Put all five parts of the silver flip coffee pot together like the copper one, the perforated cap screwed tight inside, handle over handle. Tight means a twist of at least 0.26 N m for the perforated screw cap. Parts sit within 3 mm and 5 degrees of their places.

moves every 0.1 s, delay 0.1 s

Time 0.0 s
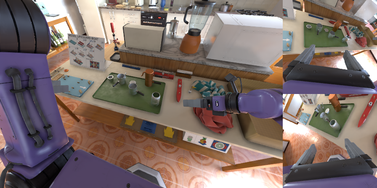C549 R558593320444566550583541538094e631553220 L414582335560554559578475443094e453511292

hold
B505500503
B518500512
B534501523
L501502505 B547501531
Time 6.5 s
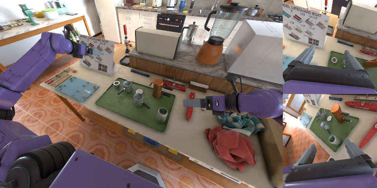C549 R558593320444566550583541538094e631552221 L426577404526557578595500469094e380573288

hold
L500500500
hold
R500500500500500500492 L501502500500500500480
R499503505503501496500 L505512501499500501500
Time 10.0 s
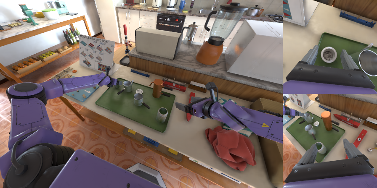C549 R557605330471564571593500538086e625542231 L451647413522571567595500469074e397574312

hold
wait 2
L500500500500500500460
L500500500500500500460
L500500500500500500460
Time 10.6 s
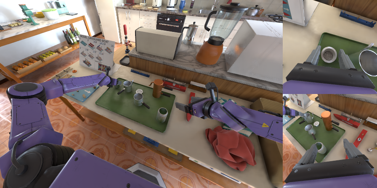C549 R557605330471564571593500538086e625542231 L451647413522571567595500469050e397574312

L500500500500500500490
L500492499500500500490
L501477498500501500490
L506461494500503500500e489492489
L514448487500508501500e486492486
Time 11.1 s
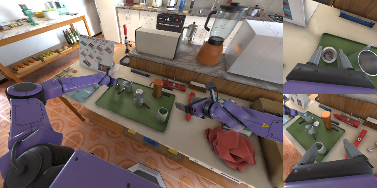C549 R557605330471564571593500538086e625542231 L451644413522571567595500469050e396572310

L523445477499512501500e485492484
L532447467499516501500
L539454459498518501500
L544462453498519501500
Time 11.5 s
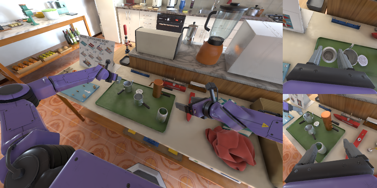C549 R557606330471564571592500538086e625542231 L456630407527572564592501460050e392571306

L547469449498520502500
L549475446498520502500
L550479444498520501500
L551483443498520501500
